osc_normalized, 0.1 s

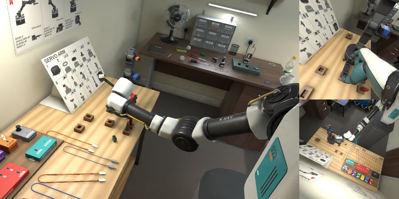R 589 -494 115, 34 0 -94, 2 -100 0, 43, tips 15 7 124, 15 86 125, 6 45 63, -10 42 56, -22 41 51. Base. Camera 263 329 758, 15 -82 -55, -94 -29 17

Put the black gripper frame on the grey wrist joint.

[0.007, -0.019, 0.138, 0.000, 0.000, 0.000, 0.41, 0.000, 0.000, 0.000, 0.000, 0.000, 0.000, 0.000, 0.000, 0.000, 0.000, 0.000, 0.000, 0.000, 0.000, 0.000, 0.000, 0.000, 0.000]
